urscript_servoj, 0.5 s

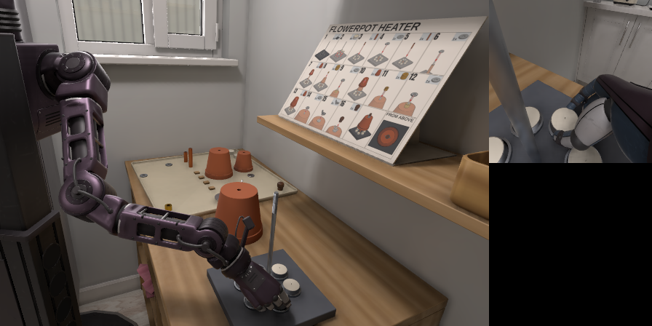R joints -43 13 88 71 34 -36 63, -159 -665 826, 39 -41 -82, -74 -68 -1, 21, tips 12 15 104, 13 61 105, 5 38 53, -9 36 47, -18 35 42. Torso joints 719. Base. Camera -652 -610 1319, 93 6 -37, 8 -100 5
servoj([-0.7562, 0.2320, 1.5280, 1.2371, 0.5953, -0.6327, 1.0931])
rq_move(188)
set_thumb([0.012, 0.015, 0.104])
set_index([0.013, 0.061, 0.105])
set_middle([0.005, 0.038, 0.053])
set_ring([-0.009, 0.036, 0.047])
set_little([-0.018, 0.035, 0.042])
set_torso([0.719])
set_base([0.000, 0.000, 0.0000])

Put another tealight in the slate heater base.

servoj([-0.7506, 0.2358, 1.5242, 1.2219, 0.5948, -0.6207, 1.0888])
rq_move(235)
set_thumb([0.013, 0.028, 0.102])
set_index([0.014, 0.048, 0.103])
set_ring([-0.009, 0.036, 0.046])
set_little([-0.018, 0.034, 0.043])
